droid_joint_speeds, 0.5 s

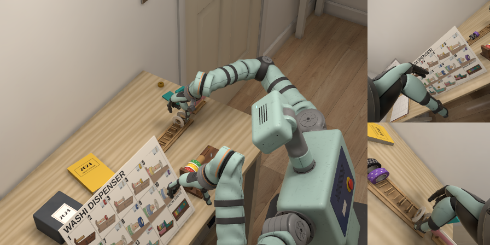R joints 101 73 -52 110 103 -115 109, 625 -221 84, 0 0 -100, 97 -25 0, 39, tips 12 4 104, 12 74 105, 5 37 62. L joints 167 102 -77 114 165 -141 104, 404 299 317, 0 0 -100, -100 0 0, 81, tips 13 10 103, 18 -89 104, 3 -90 105. Torso joints 60. Base. Camera 92 1209 1533, 24 -67 -70, -95 -32 -1

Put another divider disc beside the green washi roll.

[-0.24, 0.01, 0.01, 0.03, -0.27, 0.22, -0.10, 0.52, 0.000, 0.000, 0.000, 0.000, 0.000, 0.000, 0.000, 0.000, 0.000, 0.00, 0.00, 0.00, 0.00, 0.00, 0.00, 0.00, 0.00, 0.000, 0.000, 0.000, 0.000, 0.000, 0.000, 0.000, 0.000, 0.000, 0.000, 0.000, 0.000, 0.000]
